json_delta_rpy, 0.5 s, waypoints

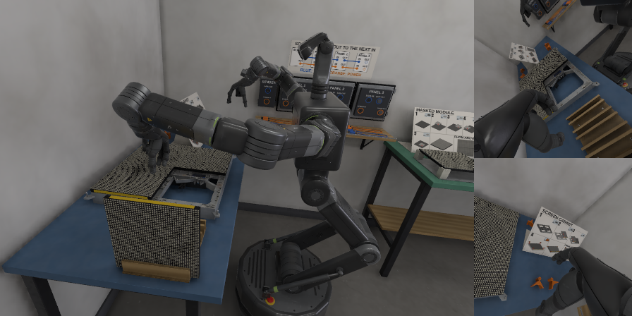R 363 -303 327, -1 0 -100, 87 -50 -1, 94, tips 14 -7 124, 24 101 126, 6 102 126, -10 40 66, -22 39 59. L 514 386 290, 5 10 -99, 1 100 10, 42, tips 15 -18 124, 24 -75 125, 6 -75 125, -10 -40 66, -21 -39 60. Base. Camera 229 1005 651, 8 -89 -44, -99 -12 7

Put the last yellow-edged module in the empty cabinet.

{"right": {"position": {"x": -0.1, "y": 0.7, "z": 0.5}, "thumb": {"thumb_x": 0.0, "thumb_y": -0.1, "thumb_z": 0.0}, "middle": {"middle_x": 0.0, "middle_y": 0.2, "middle_z": 0.0}, "ring": {"ring_x": 0.0, "ring_y": 0.0, "ring_z": 0.1}, "little": {"little_x": 0.4, "little_y": 0.3, "little_z": -0.2}}, "left": {"position": {"x": -37.0, "y": 125.0, "z": 10.6}, "rotation": {"roll": 2.3, "pitch": 3.2, "yaw": 1.8}, "thumb": {"thumb_x": -0.2, "thumb_y": 0.5, "thumb_z": 0.1}, "index": {"index_x": 0.1, "index_y": 0.4, "index_z": 0.1}, "middle": {"middle_x": 0.0, "middle_y": -0.2, "middle_z": 0.0}, "ring": {"ring_x": -0.8, "ring_y": -0.1, "ring_z": 0.0}, "little": {"little_x": 0.3, "little_y": 0.0, "little_z": 0.3}}, "base": {"forward": 0.0, "left": 0.1, "turn_left": 0.0}}
